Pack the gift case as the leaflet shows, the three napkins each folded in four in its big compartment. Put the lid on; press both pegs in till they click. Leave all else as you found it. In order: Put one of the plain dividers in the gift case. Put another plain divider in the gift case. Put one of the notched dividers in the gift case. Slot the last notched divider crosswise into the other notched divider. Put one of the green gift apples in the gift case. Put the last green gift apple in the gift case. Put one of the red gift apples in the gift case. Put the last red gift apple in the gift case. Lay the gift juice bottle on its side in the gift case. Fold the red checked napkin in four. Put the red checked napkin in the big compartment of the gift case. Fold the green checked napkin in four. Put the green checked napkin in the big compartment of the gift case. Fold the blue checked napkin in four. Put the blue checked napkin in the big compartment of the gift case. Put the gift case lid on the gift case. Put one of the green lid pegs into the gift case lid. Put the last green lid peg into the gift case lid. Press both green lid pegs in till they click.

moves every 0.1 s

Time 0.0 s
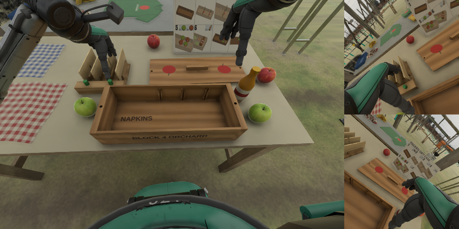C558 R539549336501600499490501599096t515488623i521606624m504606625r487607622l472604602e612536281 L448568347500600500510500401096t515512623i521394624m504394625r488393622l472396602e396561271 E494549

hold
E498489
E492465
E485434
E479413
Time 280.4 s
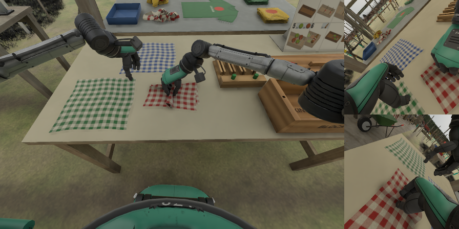C556 R498610350500600502400500498001t514535626i521554626m504549627r487547622l472549609e578546294 L459587362500600500479500402051t515486624i521420626m504420625r487419622l473417610e390543282 E503549

Rt501506498i500495499
R500502500t501513496i499495498m501495497
Rt502520494i499493497m501494497
Rt502524492i499490496m501493496
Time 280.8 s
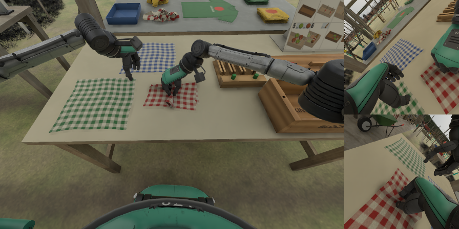C556 R498610351500600502400500498000t515536625i521552626m504549627r487547622l473549609e578546294 L459587362500600500479500402051t515486624i521420626m504420625r487419622l473417610e390543281 E503549

Ri499490496
R500502499
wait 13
R500500500
R500500499
R500498499499500500500
R500496499
R500492500499501500500
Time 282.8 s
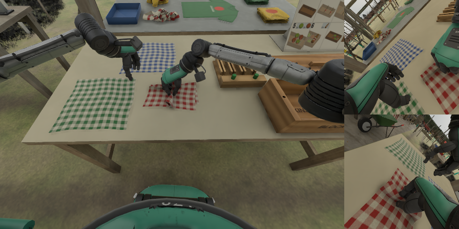C556 R498609350500600501400500498000t515537625i521552626m504550627r487547622l473549609e578546294 L459587362500600500479500402051t515486624i521420626m504420625r487419622l473417610e390543281 E503549

R500490500499501500500
R500488500499500500500
R500486500499500500500
R500484500499500500500
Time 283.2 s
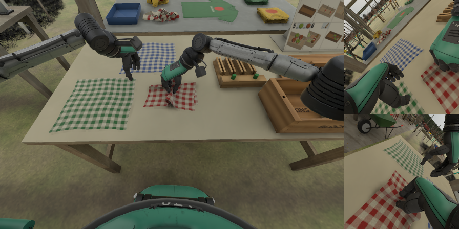C556 R498605350500600500400500498000t515537625i521552626m504550627r487547622l473549609e578544294 L459587362500600500479500402051t515486624i521420626m504420625r487419622l473417610e390543281 E503549

R500482500
R500480500
R501479500
R501479500
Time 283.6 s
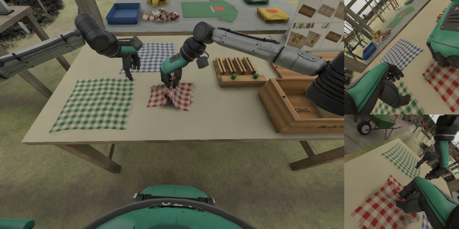C556 R498597350500600500400500499000t515537625i521552626m504550627r487547622l473549609e579541294 L459587362500600500479500402051t515486624i521420626m504420625r487419622l473417610e390543281 E503549

R500479499e502488501
R499478500e501487501
R500478500e501488501
R500479500
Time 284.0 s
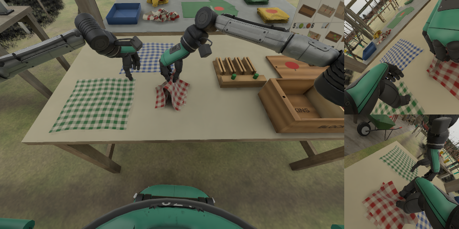C556 R498588350500600500400500499000t515537625i521552626m504550627r487547622l473549609e580536294 L459587362500600500479500402051t515486624i521420626m504420625r487419622l473417610e390543281 E503549

R501479499
R501479498500501500500
R503480496500502500500
R505481494500503500500
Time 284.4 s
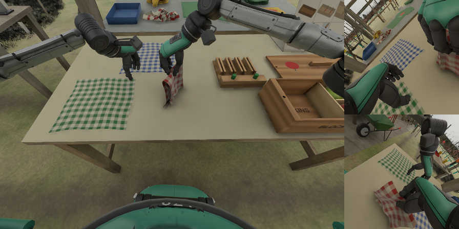C557 R499580350500600500400500500000t515537625i521552626m504550627r487547622l473549609e581533294 L459587362500600500479500402051t515486624i521420626m504420625r487419622l473417610e390543281 E503549

R507482493499504500500
R507483492499505500500
R508483492500505500500
R507484492500505500500e513489493
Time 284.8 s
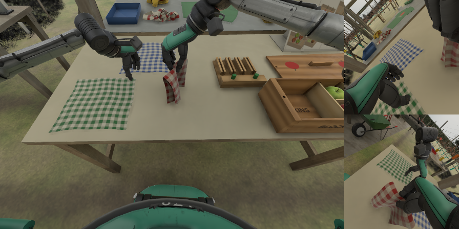C556 R502573347500600500400500506000t515537625i521552626m504550627r487547622l473549609e586530292 L459587362500600500479500402051t515486624i521420626m504420625r487419622l473417610e390543281 E503549

R506487492500504500500e511490494
R504491495500503500500
R503495497
R501497499
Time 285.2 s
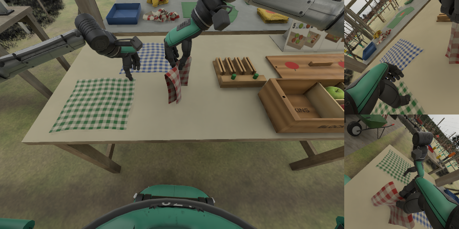C556 R504570345500600500401500510000t515537625i521552626m504550627r487547622l473549609e590527290 L459587362500600500479500402051t515486624i521420626m504420625r487419622l473417610e390543281 E503549

hold
hold
hold
hold
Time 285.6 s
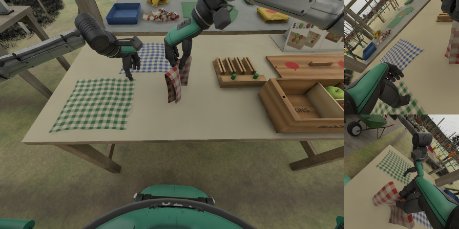C556 R504569344500600500401500510000t515537625i521552626m504550627r487547622l473549609e590527290 L459587362500600500479500402051t515486624i521420626m504420625r487419622l473417610e390543281 E503549

hold
hold
hold
hold
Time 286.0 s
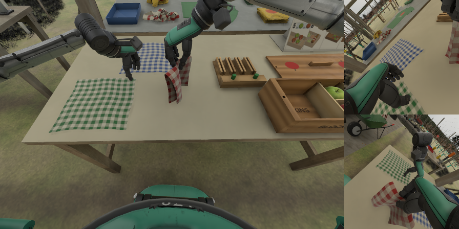C556 R504569344500600500401500510000t515537625i521552626m504550627r487547622l473549609e590527290 L459587362500600500479500402051t515486624i521420626m504420625r487419622l473417610e390543281 E503549

hold
E499500
E486500
E458500
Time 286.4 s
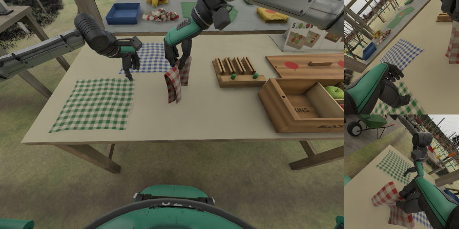C556 R503569344500600500401500510000t515537625i521552626m504550627r487547622l473549609e589527290 L459587362500600500479500402051t515486624i521420626m504420625r487419622l473417610e390543281 E502549

E424500
E396500
E387500
E398500
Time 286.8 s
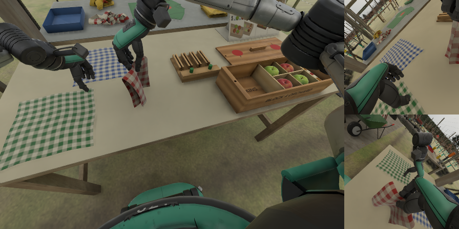C556 R468571338500600500402500481000t515537625i521552626m504550627r487547622l473549609e566529312 L420589343500600500509500400051t515486624i521420626m504420625r487419622l473417610e378545245 E483549

E429500
hold
hold
hold
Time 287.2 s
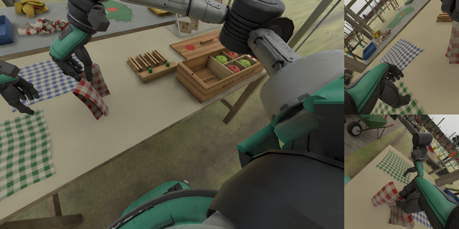C555 R440566328500600500412500452000t515537625i521552626m504550627r487547622l473549609e542524331 L393584317500600500538500407051t515486624i521420626m504420625r487419622l473417610e382540212 E469549

hold
hold
hold
R504499500500502500500
R509499500500503500500
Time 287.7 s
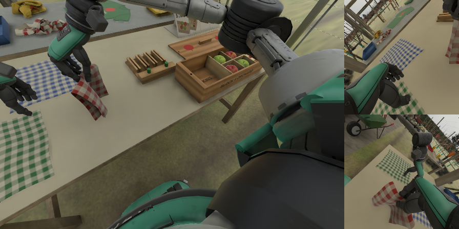C555 R436569326500600500411500454000t515537625i521552626m504550627r487547622l473549609e538527330 L389587316500600500538500408051t515486624i521420626m504420625r487419622l473417610e378543210 E468549

R517499499500504500500
R525499499500506500500
R532499499500508500500
R536499499500509500500
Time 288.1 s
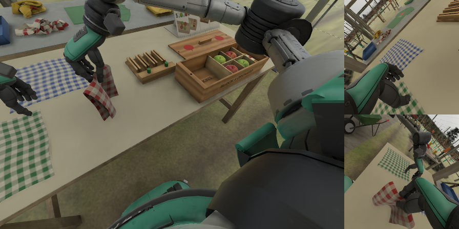C555 R447569326500600500408500462000t515537625i521552626m504550627r487547622l473549609e548527330 L389587316500600500538500408051t515486624i521420626m504420625r487419622l473417610e378543210 E468549

R538499499500509500500e543495494
R539498499500509500500
R539498499499509500500
R539499499499510500500
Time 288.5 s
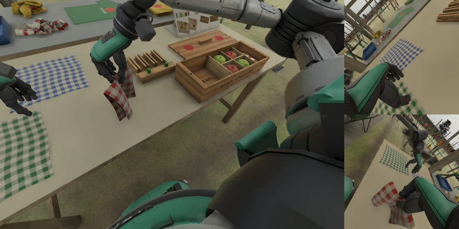C555 R462569325499600500403499474000t515537625i521552626m504550627r487547622l473549609e566526327 L389587316500600500538500408051t515486624i521420626m504420625r487419622l473417610e378543210 E468549

R538499499500510499500t502522492
R538499499500509499500
R538499499500509500500
R539499499500509500500
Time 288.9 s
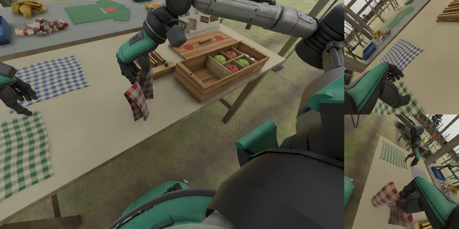C555 R477568325499600500401499487000t515537625i521552626m504550627r487547622l473549609e582527320 L389587316500600500538500408051t515486624i521420626m504420625r487419622l473417610e378543210 E468549

R539498499500510500500
R539498499500510499500
R538499498499510499500
R538499499499509499500
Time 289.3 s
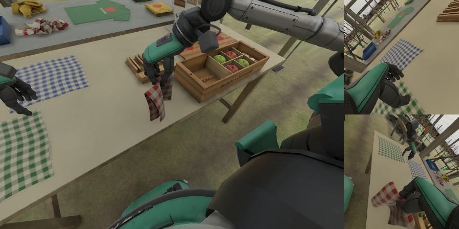C555 R493568324500600500400500501000t515537625i521552626m504550627r487547622l473549609e596528308 L389587316500600500538500408051t515486624i521420626m504420625r487419622l473417610e378543210 E468549

R538499500500509500500
R538500501500509500500
R538501504500509500500
R538501507500508499500e520507466
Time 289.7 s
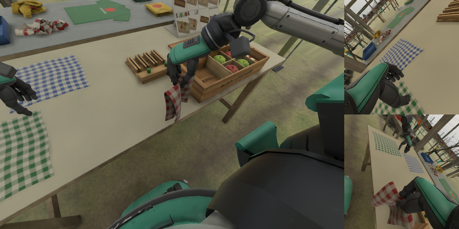C555 R508568325499600500401499514000t515537625i521552626m504550627r487547622l473549609e607530293 L389587316500600500538500408051t515486624i521420626m504420625r487419622l473417610e378543210 E468549

R537502510500508499500
R536503512500508500500
R536504514499508500500
R536503514500508499500
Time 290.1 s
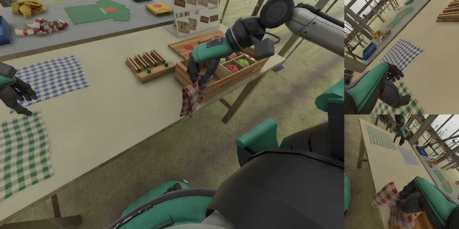C555 R522569330499600500403499524000t515537625i521552626m504550627r487547622l473549609e613532280 L389587316500600500538500408051t515486624i521420626m504420625r487419622l473417610e378543210 E468549

R536503513500508499500
R536503513500508499500
R536503514500508500500e504506478
R535503514500507500500
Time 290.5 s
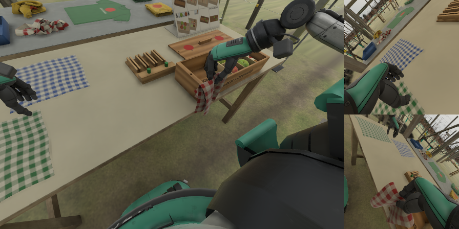C555 R537571335499600500406499535000t515537625i521552626m504550627r487547622l473549609e616534270 L389587316500600500538500408051t515486624i521420626m504420625r487419622l473417610e378543210 E468549

R533504515500506500500
R531505515500506499500
R528506516500505499500
R525506517500503500500
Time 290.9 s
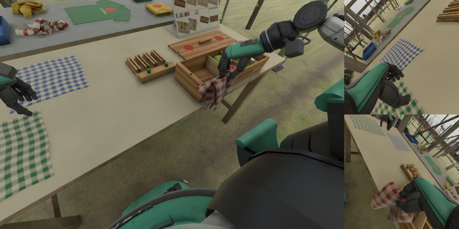C555 R553571343500600500409500541000t515537625i521552626m504550627r487547622l473549609e621532267 L393585315500600500539500408051t515486624i521420626m504420625r487419622l473417610e383541209 E468549

R524507517500502500500
R522507517500502500500e499504504
R520506516500502499500
R517505514500502500500
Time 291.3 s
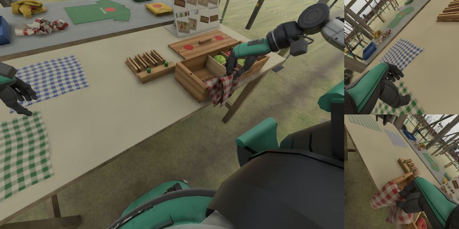C555 R557575348500600500410500544000t515537625i521552626m504550627r487547622l473549609e616535266 L389587316500600500538500408051t515486624i521420626m504420625r487419622l473417610e378543210 E468549

R512504510
R508502506500501500500
R504500503501501499500
hold
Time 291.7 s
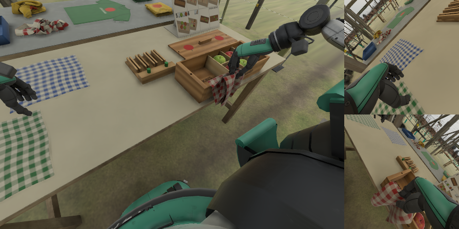C555 R560576351500600500411500546000t515537625i521552626m504550627r487547622l473549609e616535267 L389587316500600500538500408051t515486624i521420626m504420625r487419622l473417610e378543210 E468549

hold
hold
hold
hold
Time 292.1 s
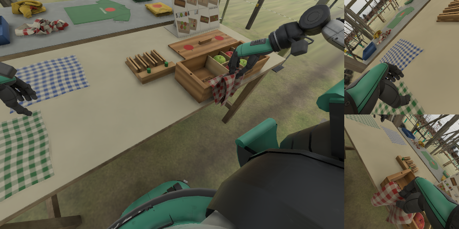C555 R560576351500600500411500546000t515537625i521552626m504550627r487547622l473549609e616535267 L389587316500600500538500408051t515486624i521420626m504420625r487419622l473417610e378543210 E468549

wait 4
R500499498
R501499497
R503498494
R504497492
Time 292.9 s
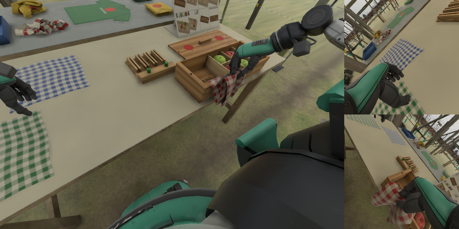C555 R561576349500600500411500546000t515537625i521552626m504550627r487547622l473549609e617535265 L389587316500600500538500408051t515486624i521420626m504420625r487419622l473417610e378543210 E468549

R505495489500499500500
R506495487
R506494486
R506494486
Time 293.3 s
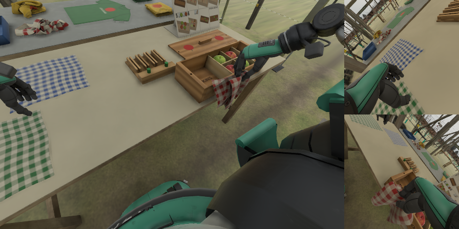C555 R563574344500600501411500545000t515537625i521552626m504550627r487547622l473549609e617535260 L389587316500600500538500408051t515486624i521420626m504420625r487419622l473417610e378543210 E468549

R507494487
R507495487
R506495488
R504496490499500500500
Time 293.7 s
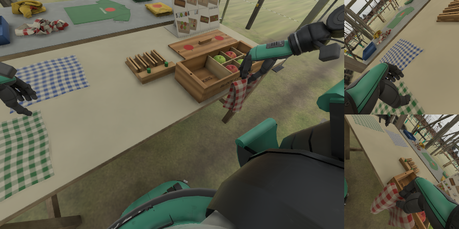C555 R566572339500600501411500545000t515537625i521552626m504550627r487547622l473549609e617536254 L389587316500600500538500408051t515486624i521420626m504420625r487419622l473417610e378543210 E468549

R503497493
R502498496
R501499498
hold
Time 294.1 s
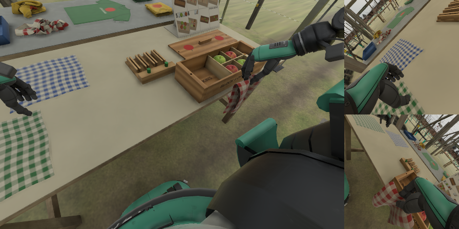C555 R566571337500600500411500545000t515537625i521552626m504550627r487547622l473549609e617536253 L389587316500600500538500408051t515486624i521420626m504420625r487419622l473417610e378543210 E468549

hold
hold
R500501501
R499502503
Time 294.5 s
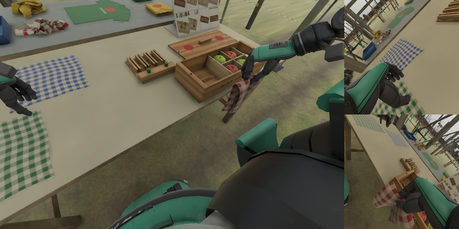C555 R566571338500600500411500545000t515537625i521552626m504550627r487547622l473549609e617536253 L389587316500600500538500408051t515486624i521420626m504420625r487419622l473417610e378543210 E468549

R498503506
R496504509e500502511
R495506512
R494507514
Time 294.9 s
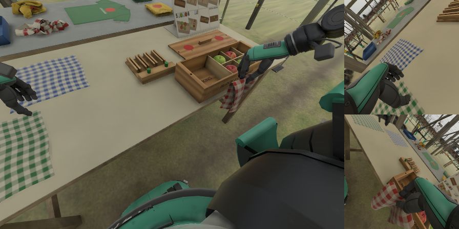C555 R565574342500600500411500545000t515537625i521552626m504550627r487547622l473549609e617536256 L389587316500600500538500408051t515486624i521420626m504420625r487419622l473417610e378543210 E468549

R494508514501501500500
R494507514
R494506514
R493506514
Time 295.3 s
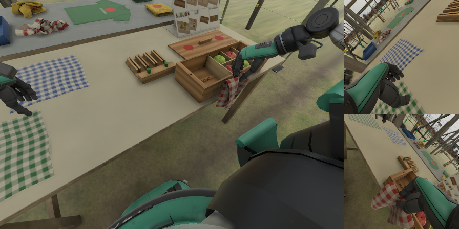C555 R562577347500600500411500546000t515537625i521552626m504550627r487547622l473549609e617535262 L389587316500600500538500408051t515486624i521420626m504420625r487419622l473417610e378543210 E468549

R491504514
R491503515
R490502515
R490502514
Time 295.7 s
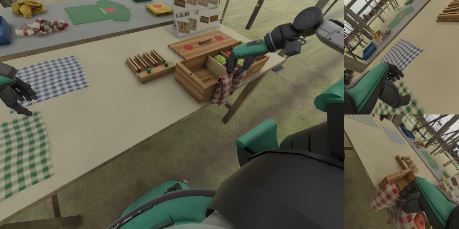C555 R558578353500600500411500546000t515537625i521552626m504550627r487547622l473549609e616534269 L389587316500600500538500408051t515486624i521420626m504420625r487419622l473417610e378543210 E468549

R490501514
R490501514
R490502513
R490502513
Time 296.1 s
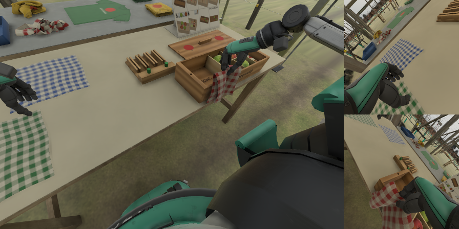C555 R555579359500600500411500546000t515537625i521552626m504550627r487547622l473549609e615533276 L389587316500600500538500408051t515486624i521420626m504420625r487419622l473417610e378543210 E468549

R491502513501500501500
R491502513
R491503512502500501500
R491503511502500501500
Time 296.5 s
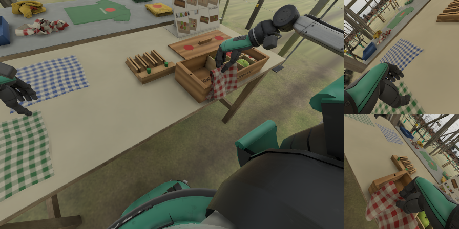C555 R551580364499600502411498546000t515537625i521552626m504550627r487547622l473549609e613532281 L389587316500600500538500408051t515486624i521420626m504420625r487419622l473417610e378543210 E468549

R492504511502500502500
R492504511502500502500
R492504512502501501500
R491504512502500501500
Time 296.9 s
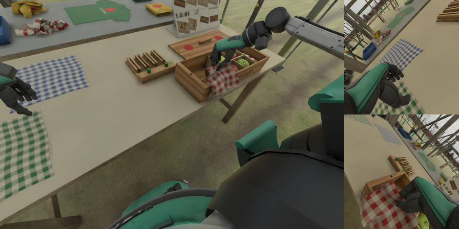C555 R548582369497600504411495546000t515537625i521552626m504550627r487547622l473549609e612532285 L389587316500600500538500408051t515486624i521420626m504420625r487419622l473417610e378543210 E468549

R492504512502500501500
R492503511502500501500
R493503510502500501500
R494503508502500501500
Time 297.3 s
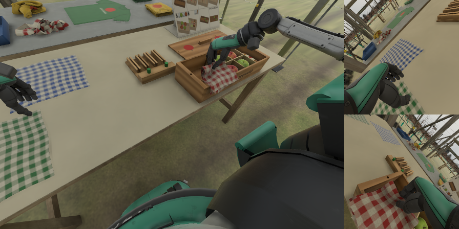C555 R545583373495600506411493546000t515537625i521552626m504550627r487547622l473549609e610532289 L389587316500600500538500408051t515486624i521420626m504420625r487419622l473417610e378543210 E468549

R496502506
R497501504
hold
hold
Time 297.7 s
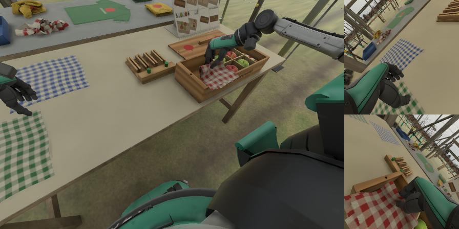C555 R543584375495600507411492546000t515537625i521552626m504550627r487547622l473549609e609532291 L389587316500600500538500408051t515486624i521420626m504420625r487419622l473417610e378543210 E468549

hold
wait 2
R499500501501500501500
R498501502
R498502503501500501500
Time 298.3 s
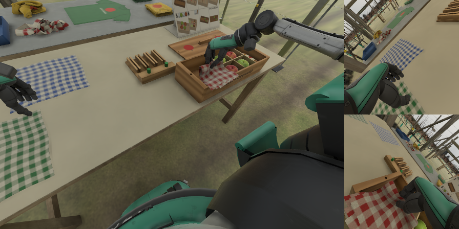C555 R543584375494600508411491545000t515537625i521552626m504550627r487547622l473549609e609532291 L389587316500600500538500408051t515486624i521420626m504420625r487419622l473417610e378543210 E468549

R498502504502500501500
R497502505
R497502504502500501500
R497502504502500502500
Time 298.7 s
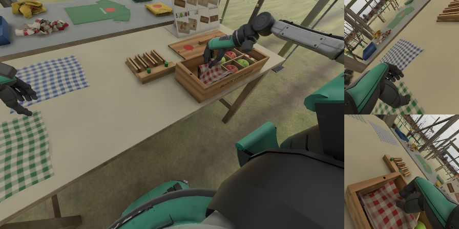C555 R542585377493599510411489545000t515537625i521552626m504550627r487547622l473549609e608532292 L389587316500600500538500408051t515486624i521420626m504420625r487419622l473417610e378543210 E468549

R498503504
R497503505502500501500
R497502505502500501500
R497502504502501501500
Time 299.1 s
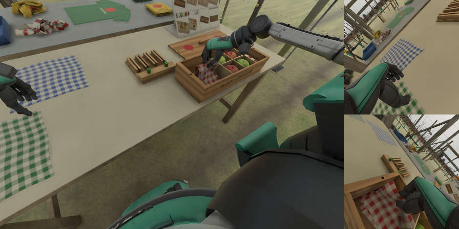C555 R541586379491599513412486545000t515537625i521552626m504550627r487547622l473549609e608532293 L389587316500600500538500408051t515486624i521420626m504420625r487419622l473417610e378543210 E468549

R498502504502501501500
R498503504502500501500
R498502504502500502500
R497502504502500502500
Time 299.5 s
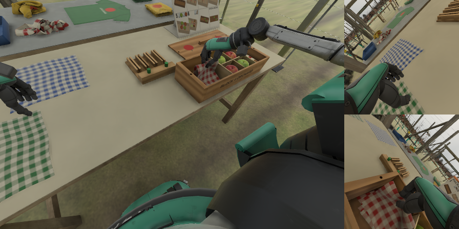C555 R540587381490598515412484545000t515537625i521552626m504550627r487547622l473549609e608532293 L389587316500600500538500408051t515486624i521420626m504420625r487419622l473417610e378543210 E468549

R496502505
R496503505502500501500
R497503504502500501500
R498503504502500501500
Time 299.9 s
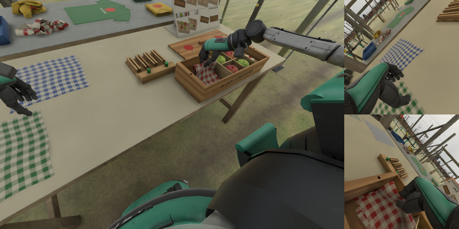C555 R538589383488598518413481545000t515537625i521552626m504550627r487547622l473549609e607532295 L389587316500600500538500408051t515486624i521420626m504420625r487419622l473417610e378543210 E468549

R498502504502500502500
R498503504502500502500
R498503504502500501500
R498504503502500501500
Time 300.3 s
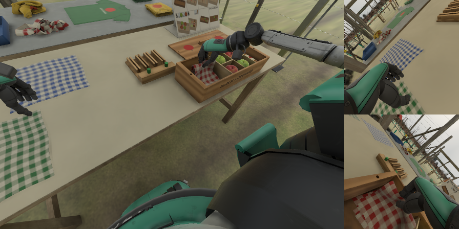C555 R538590385486597520413478544000t515537625i521552626m504550627r487547622l473549609e606532296 L389587316500600500538500408051t515486624i521420626m504420625r487419622l473417610e378543210 E468549

R498504503502500501500
R498505502502500501500
R498505502502500501500
R498505502502500501500
